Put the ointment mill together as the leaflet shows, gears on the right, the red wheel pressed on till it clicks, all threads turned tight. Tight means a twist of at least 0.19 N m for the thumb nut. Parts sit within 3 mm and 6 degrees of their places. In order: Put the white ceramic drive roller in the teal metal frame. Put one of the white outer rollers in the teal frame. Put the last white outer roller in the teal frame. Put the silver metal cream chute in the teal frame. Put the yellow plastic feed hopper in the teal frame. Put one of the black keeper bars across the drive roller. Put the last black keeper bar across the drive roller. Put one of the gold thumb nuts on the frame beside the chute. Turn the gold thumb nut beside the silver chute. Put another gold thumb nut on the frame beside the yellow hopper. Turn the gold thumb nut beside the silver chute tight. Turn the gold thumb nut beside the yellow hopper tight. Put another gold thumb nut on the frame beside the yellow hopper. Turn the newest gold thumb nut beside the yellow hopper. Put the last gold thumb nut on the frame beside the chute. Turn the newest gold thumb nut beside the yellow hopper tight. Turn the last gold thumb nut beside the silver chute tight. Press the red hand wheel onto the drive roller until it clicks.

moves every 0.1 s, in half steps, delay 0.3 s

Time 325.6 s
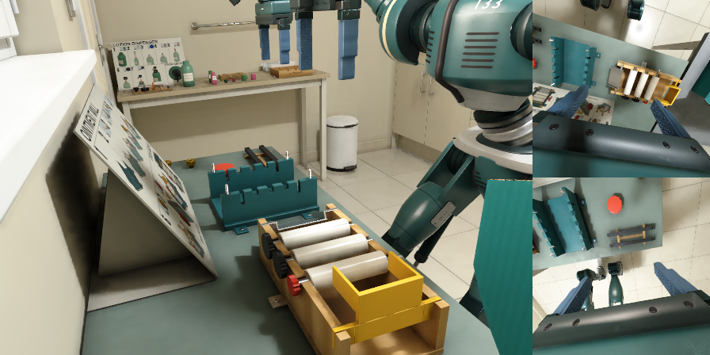C523 R506530496500600500465500594110e548465556 L522524396500600501536501407110e587480361

hold
B504498499
B513491497
B525483494
B535475492
B542471490
B545469489
B543471490
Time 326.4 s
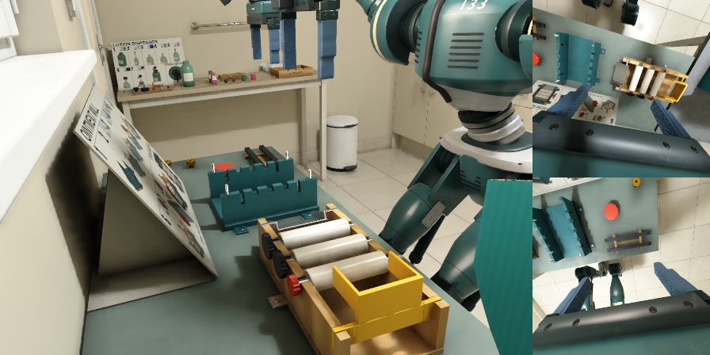C523 R498530499500600500466500594110e543465558 L513524400499600501535501406110e580480362

B536475492
B526482494
B514490496
hold
hold
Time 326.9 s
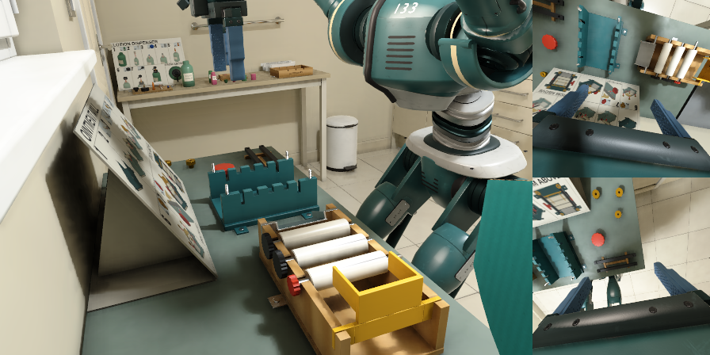C523 R473530510500600500469500595110e520465568 L484524410500600501531501405110e550480371

hold
hold
hold
hold
hold
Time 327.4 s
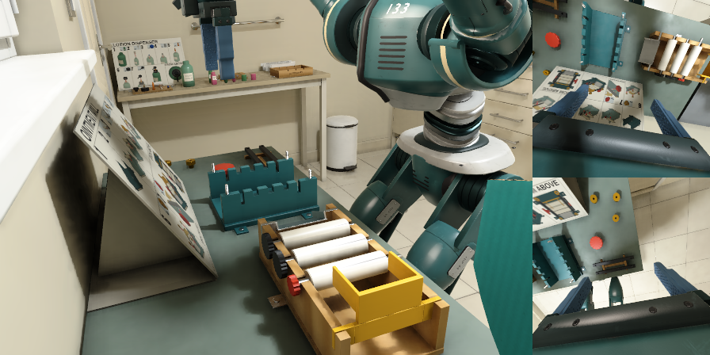C523 R471530511500600500469500595110e517465570 L482524411500600501531501405110e545480372

hold
R498500506500502500500
R498498514499506502500
R495494522499512502500
R494492530499518502500
R493492540499522504500e522500522
R495494547499526504500e529502526
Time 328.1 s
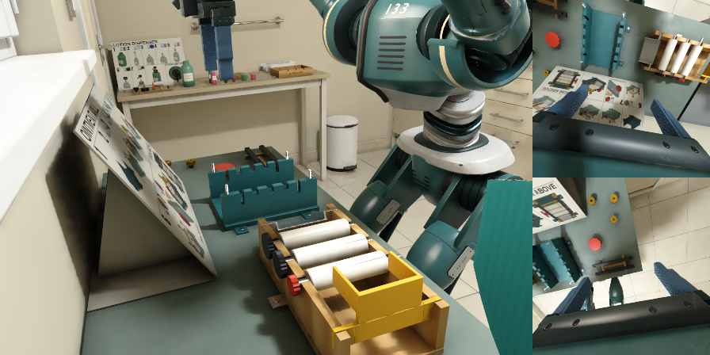C523 R471530513499600500472500596110e517465571 L482524411500600501531501405110e545480372

R495494553499530504500e530506531
R495494559497534503500e532512536
R498496565495536503500e535516541
R504500566495540503500e538522544
R505504567493542502500e538528544
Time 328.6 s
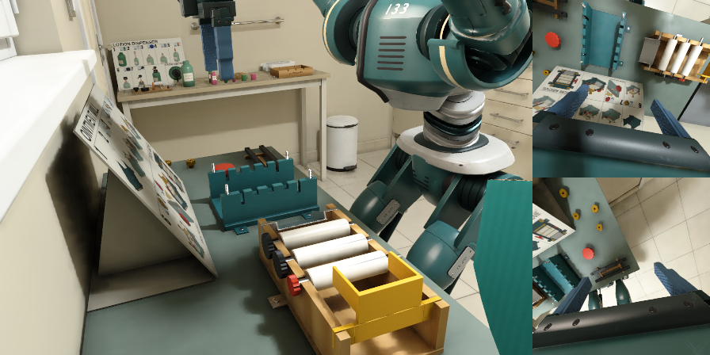C523 R469528525496600499496501600110e523467577 L482524411500600501531501405110e545481372

R509512564492542499500e538534544
R512518561490544497500e534540543
R514524555487544494500e532546542
R514530547487542494500e529550539
R516538535486540491500e524558537
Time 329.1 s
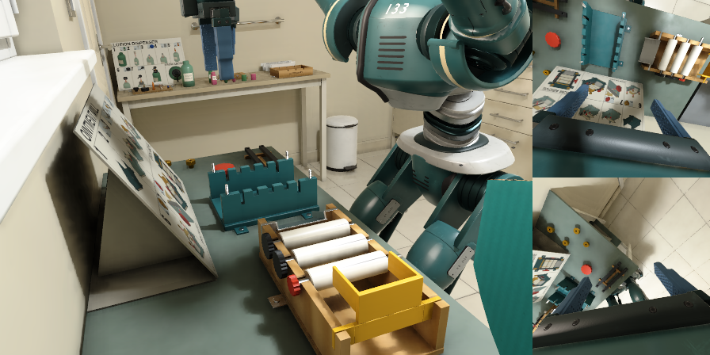C523 R471529542494600493533508594110e534474589 L482524411500600501531501405110e545480372

R516542522486540491500e517564533
R515546511485538489500e510568528
R513548500485534487500e499566521
R511548485488528486500e489568515
R509548471489524484500e482570511
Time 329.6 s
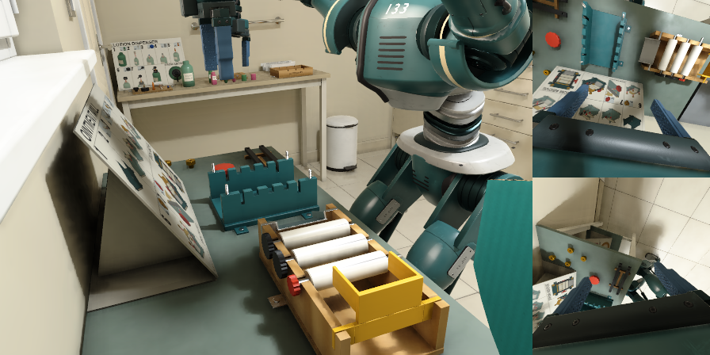C523 R475539551496598482567516572110e541489600 L482524411500600501531501405110e545481372

R506544462490522484500e473564504
R505540453492520485500e465556497
R505534447496516486500e460550493
R506530443498512487500
R505524441501510490500e451540482
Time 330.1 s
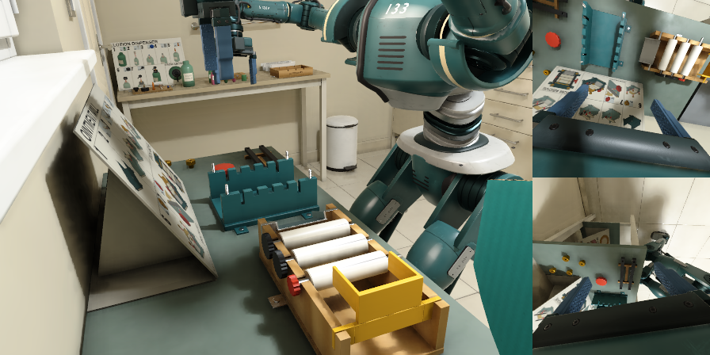C523 R477551545503596471585513552110e538507603 L482524411500600501531501405110e545480372

R503518440505508491500e449528477 Le503496499
R504512442506506494500e447516474
R502508442510506495500e444508471
R502506448513506498500e449502471
R504502455513504500500e454490472
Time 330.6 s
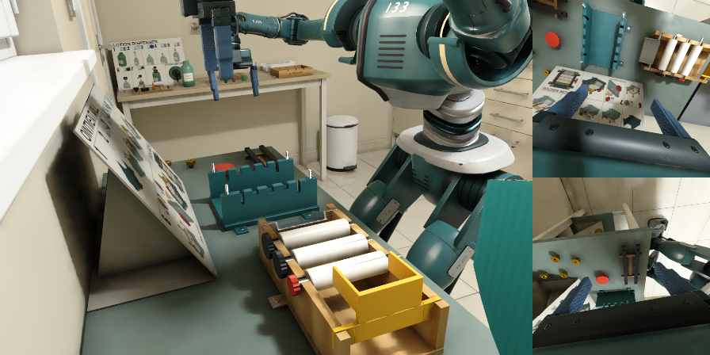C523 R478558530510595471590504543110e526518599 L482524411500600501531501405110e545480372

R504500461514504502500e459486472
R500496466514504502500e461484472
R500496473513506504500e467482472 Le499498502
R499496479515506507500e473478474
R499496483515504507500e477478480
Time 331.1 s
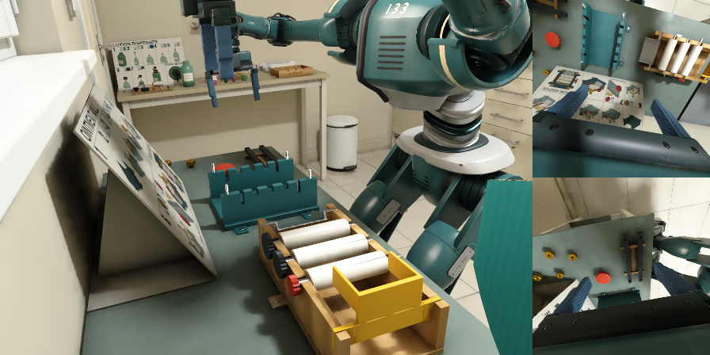C523 R479558517509598483592498539110e513517592 L482524411500600501531501405110e545480372

R498494487513504506500e480476479
R499494489511504506500e483482482
R499496491509504505500e487486487
R497498495507502504500e491484489
R499498497505502504500
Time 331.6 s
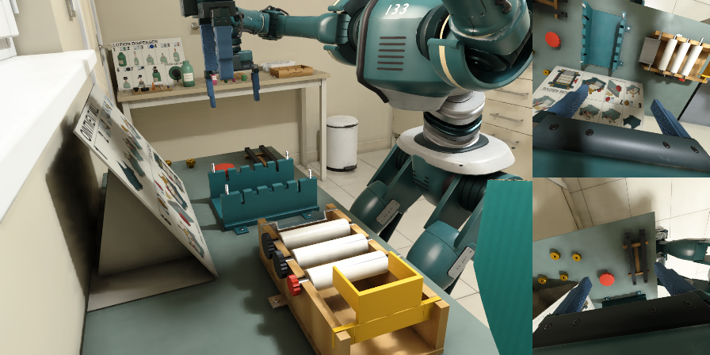C523 R479557512503600495594499534110e505512585 L482524411500600501531501405110e545480372

hold
hold
hold
R498500499 L522524471500476500460
L543546445500448500460
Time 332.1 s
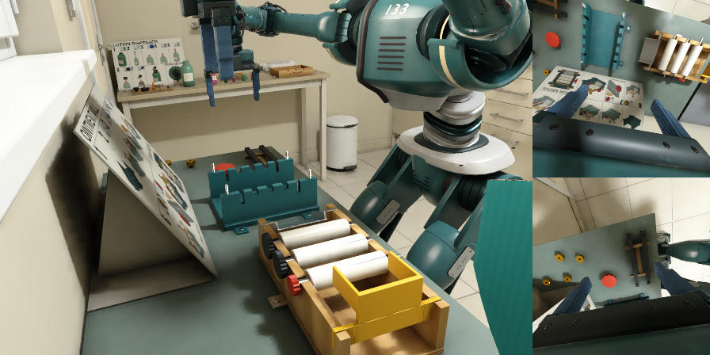C523 R479557511500600500595500532110e503509582 L482524411500600501531501405110e546480372

R501498498 L548550436500422500460
L544544443500406500460
L543542447500400500460
L543542445500398500464e556508464
L544540443500398500500e555508467
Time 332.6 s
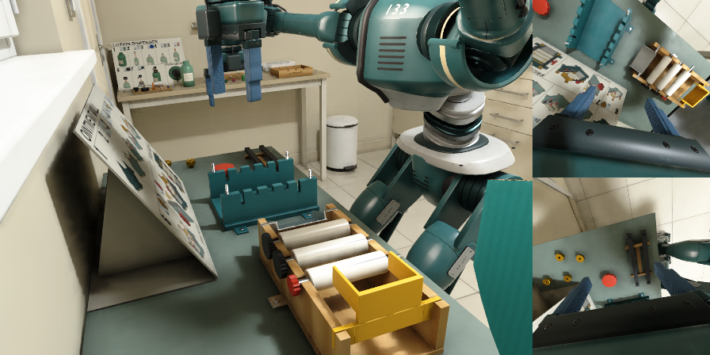C523 R478556511500600500595500532110e503509582 L490532401500600501568501427082e553483364

L543540445500398500500e554512469
L543542445500396500500e553516473
L543542445500396500500
L543542445501398498500
L543542445501398498500
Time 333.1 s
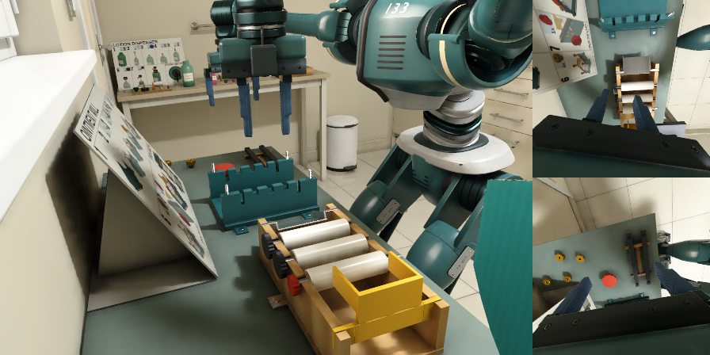C523 R478556511500600500595500532110e503508582 L501544386499600500599501513042e568486354

L541544446498398499500
L541544446498396499500
L540546448498396499500e550548481
L542550449500400500500e549552485
L541560450500414500500e550546489
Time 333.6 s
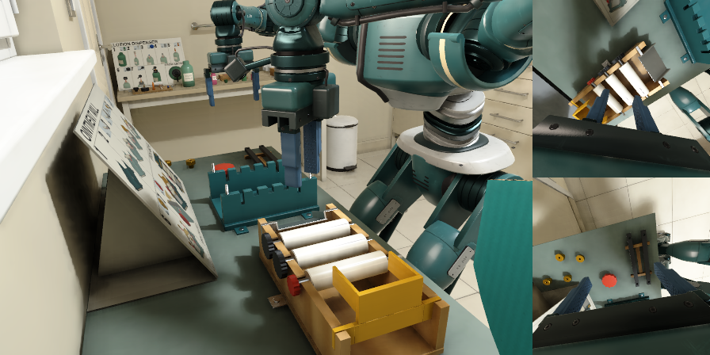C523 R478556511500600500595500532110e503509582 L512555371500600500546500589042e582493347

L536564455498432499500e542540493
L522558471498460499500e525532495
L508546488e505524497
L501524498e498506499
L500508500e500498500
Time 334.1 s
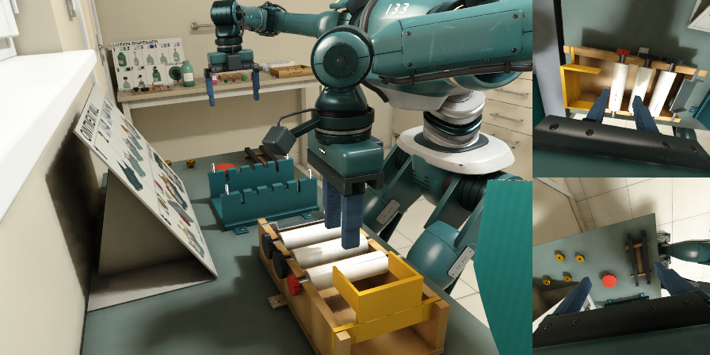C523 R478556511500600500595500532110e503509582 L523571358500600500470500595042e595505343

hold
hold
L500514500
L500526500502498501500
L500530500
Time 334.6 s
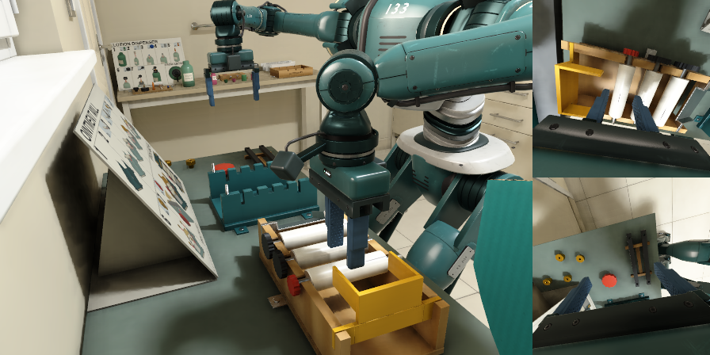C523 R478556511500600500595500532110e503508582 L523575357500600500468500595042e596508343

L500524500
L500522500
L500518500
L500512500
hold
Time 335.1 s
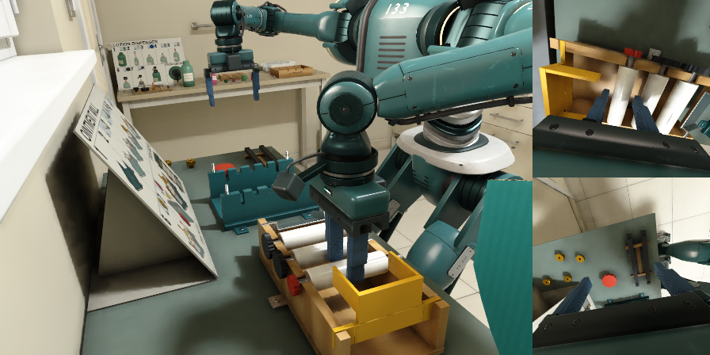C523 R478556511500600500595500532110e503508582 L523581357500600501467499595042e595509343

hold
hold
L500500500500500500460
L500500500500500500460
L500500500500500500460
hold
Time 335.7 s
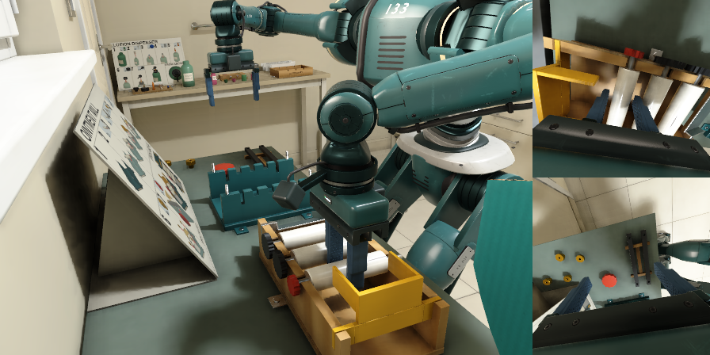C523 R478556511500600500595500532110e503508582 L523583357500600501467499595042e595510343

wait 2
L500488500
L499466502
L496448511500504500500
L491440529500508500500
L478442554500520500500
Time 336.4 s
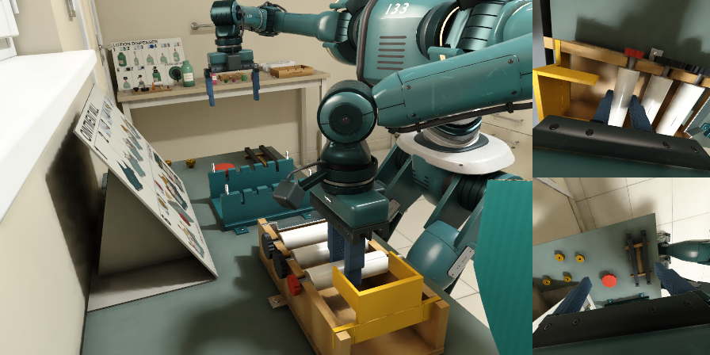C523 R478556511500600500595500532110e503509582 L523583357500600501467499595029e595510343

L469448582500540500500
L463458601498556499500e429464511
L461468607500564500500e421460516
L460476609500566500500e415462523
L460484611500564500500e410468530
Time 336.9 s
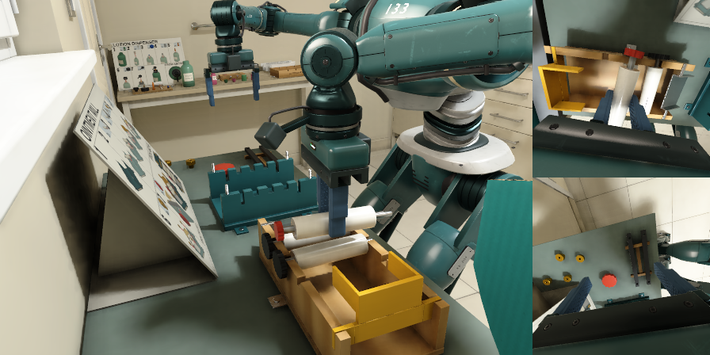C523 R478556511500600500595500532110e503508582 L519569368500600501484499599029e590505344

L460490611502564501500e408474537
L460496611502566501500e408480544
L460502611500566500500e405486551
L460508611500564500500e405494559
L460516611500564500500e409502565
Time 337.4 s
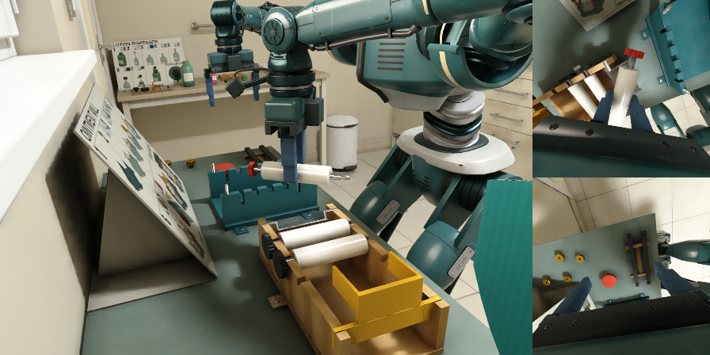C523 R478557511500600500595500532110e503509582 L509563398500600500542500591029e566496351

L460524609502564501500e414512571
L463534600502554501500e425520568
L468542584500538500500e437522564
L477544558500522500500
L487540525
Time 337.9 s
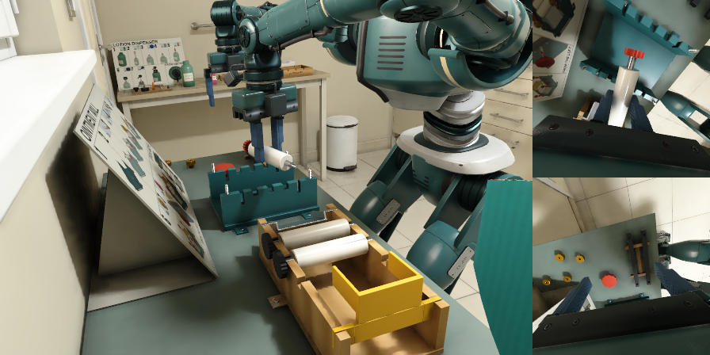C523 R478557511500600500595500532110e503509582 L499567428500600500587500550029e541495368

L495528503
L499512497
hold
hold
hold
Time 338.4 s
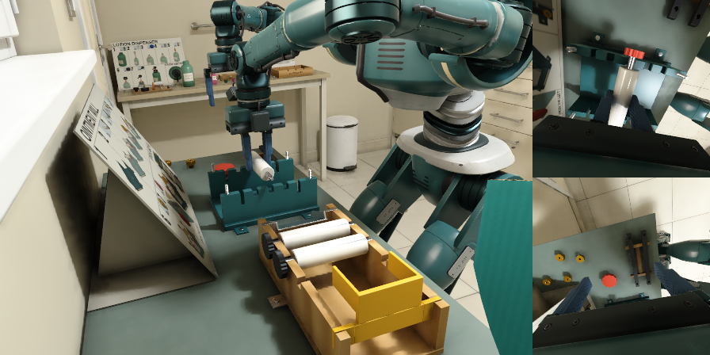C523 R478556511500600500595500532110e503508582 L494577441501600500595500532029e531501379

hold
L501508498
L503516499
L503522499
L500522500
L500518500
L500512500
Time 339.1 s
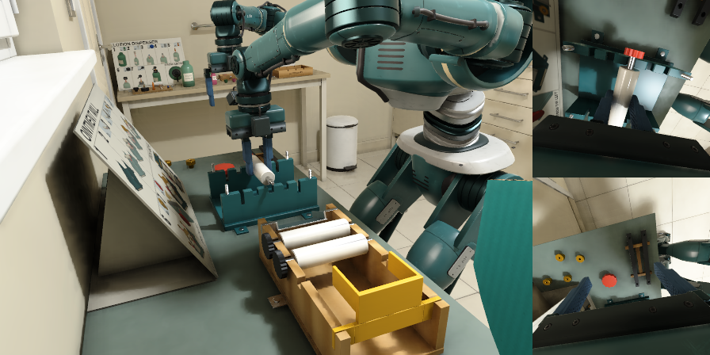C523 R478556511500600500595500532110e503508582 L494579441501600500595500532029e531502379

L500506500
hold
hold
L500502500500500500510
L500502500500500500509
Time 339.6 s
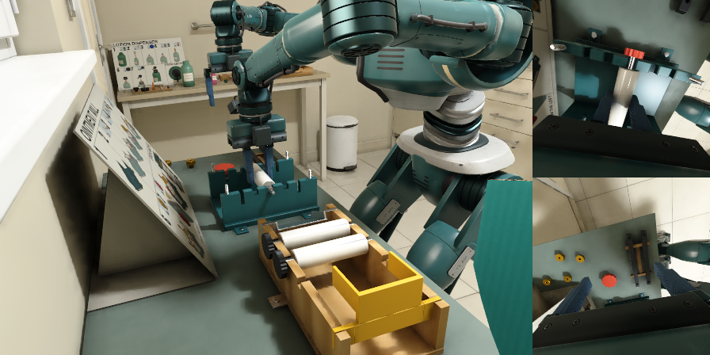C523 R478556511500600500595500532110e503508582 L494583441500600500595500532029e530504379

hold
hold
L500486500
L500464500
L504450487499494502500
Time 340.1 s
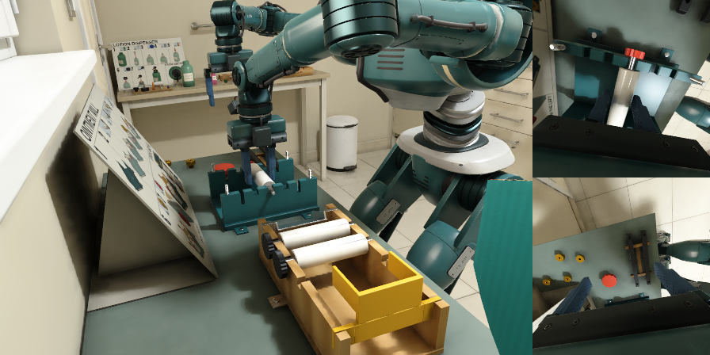C523 R478556511500600500595500532110e503508582 L494584441500600500595500532038e530505379

L516448463499486502500
L526452435498470506500
L533462412499448510500e572466433
L537474399500432513500
L541480395500426513500
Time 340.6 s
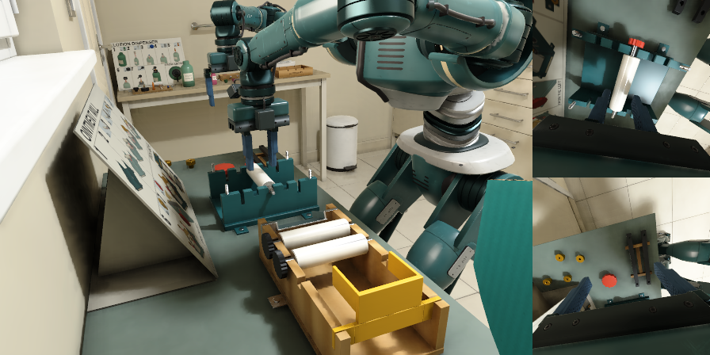C523 R478556511500600500595500532110e503508582 L496573435499600500592501539038e534500375

L541484395502426513500
L541488394504426514500
L541490394506426515500e614516447
L541494394508426515500e620524455
L539498393508428515500e619536465
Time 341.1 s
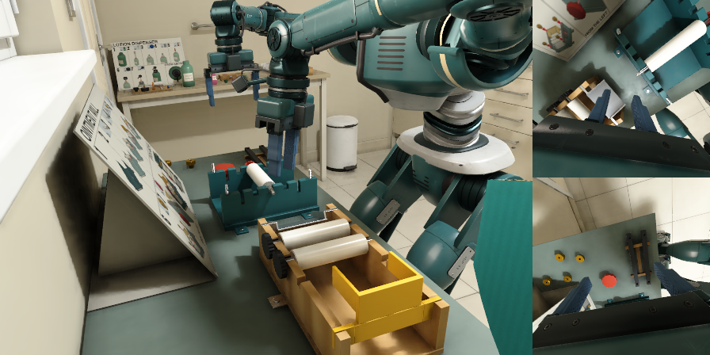C523 R478556511500600500595500532110e503509582 L506567408487599497549509586038e557495356

L539504393510428514500e618548475
L538514403508438513500e610548485
L534526416505458510500
L523534442503476505500
L511536472
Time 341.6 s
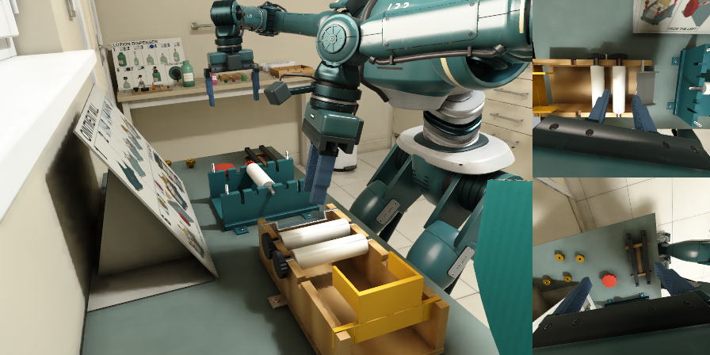C523 R478556511500600500595500532110e503508582 L517566379477597494483503598038e590504344

L502528494500498500500
hold
hold
hold
L496514499500502500504
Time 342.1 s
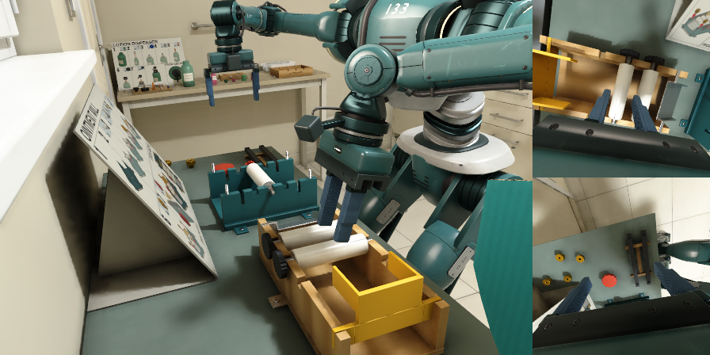C523 R478556511500600500595500532110e503509582 L521574369475597492467499595038e603511343

L492528498
L492530498
L492526498
L494522498
L496520499
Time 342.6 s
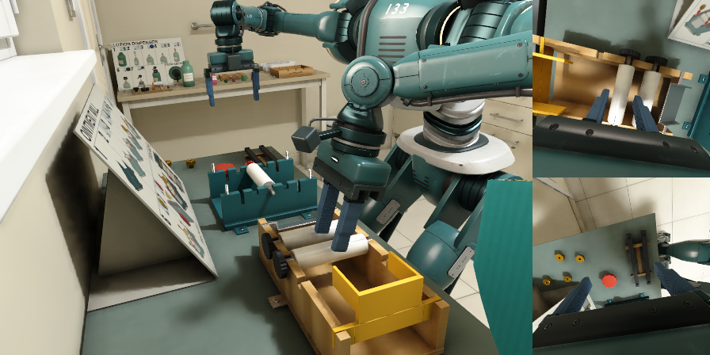C523 R478556511500600500595500532110e503509582 L520578369475597492468499595042e601511343

L496512499
hold
hold
hold
L502500501500500500460
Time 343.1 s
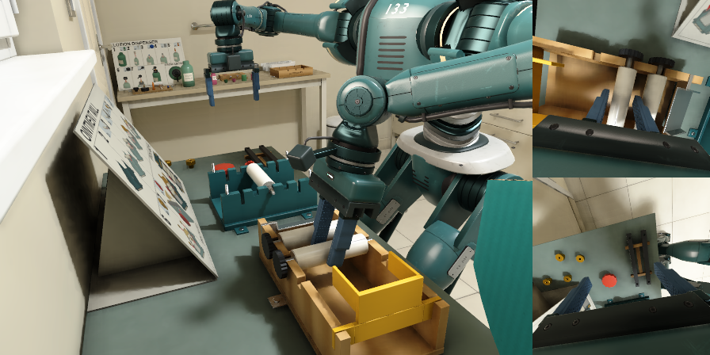C523 R478556511500600500595500532110e503509582 L518583368475596492468499595042e599512343

L500500500500500500460
L500500500500500500463
hold
hold
hold
L500488500
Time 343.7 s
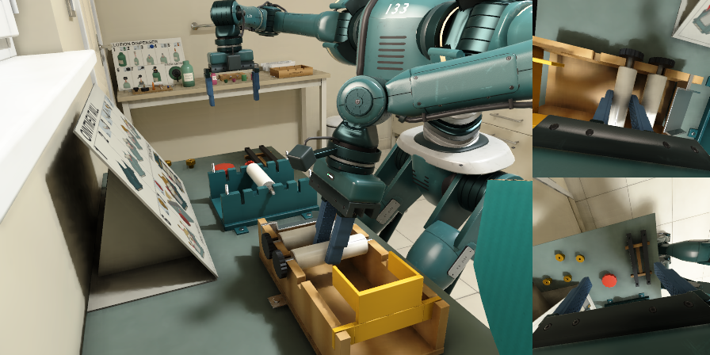C523 R478556511500600500595500532110e503509582 L518583368475596492468499595029e599512343

L500464500
L495442509501504498500
L488428523502510492500
L479430546506524483500
L467442569511542474500
L459458586516554470500e389448518
L459472594521558469500e381456528
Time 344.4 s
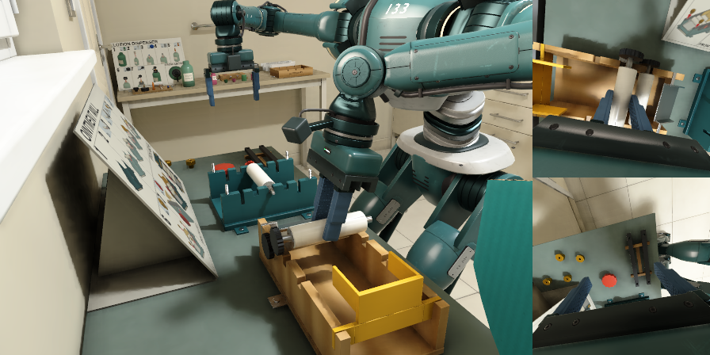C523 R478556511500600500595500532110e503509582 L517572371477597494471499596029e598509343

L459480594524558470500
L459486594530558474500
L457492593533558477500
L456498595537556478500
L456502595540554481500
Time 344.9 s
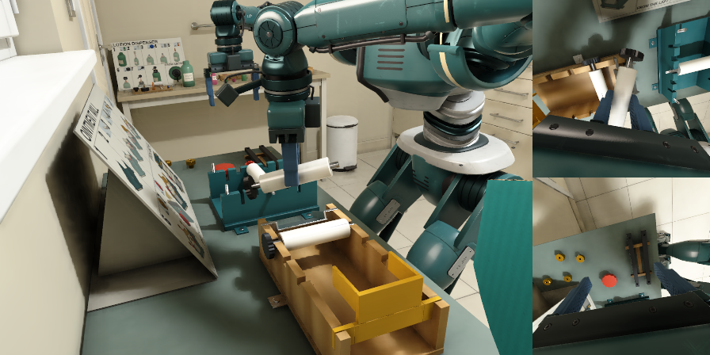C523 R478556511500600500595500532110e503508582 L508561393506599513517486598029e570498349

L459506594543552485500
L460514590547548486500
L459522588551546487500
L461536580547540490500
L467552569538530493500
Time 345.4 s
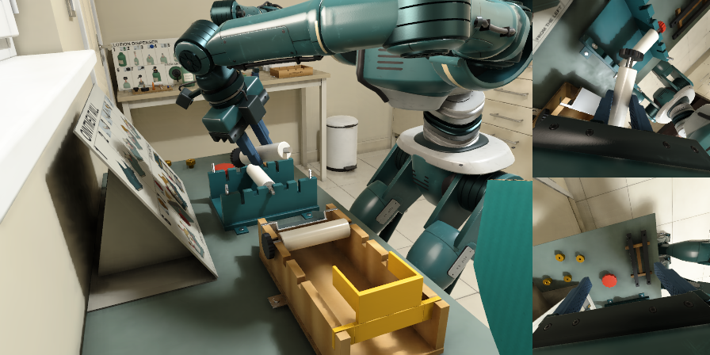C523 R478556511500600500595500532110e503508582 L496561419538586534555449566029e542506365

L478558548524518497500
L489550520511508499500
L496534501
L499514497
hold
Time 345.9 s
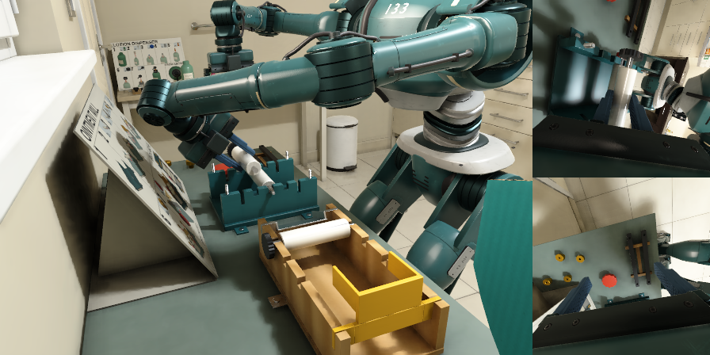C523 R478556511500600500595500532110e503508582 L488572438559566547564427522029e525523387

hold
hold
hold
hold
hold
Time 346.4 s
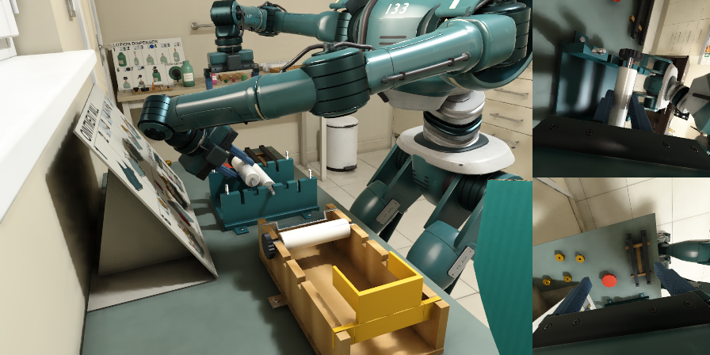C523 R478556511500600500595500532110e503508582 L487576439559566548565427521029e525526388

hold
L502508501e503496499
L501516503
L501520503
L502522501
L500518500
L501514498
L502506501500500500500
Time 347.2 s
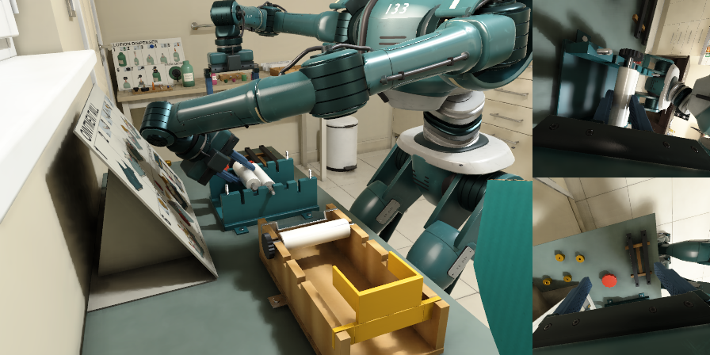C523 R478556511500600500595500532110e503509582 L488580439559566548565427521029e524526389

hold
hold
L500500500500500500510
L500500500500500500509
hold
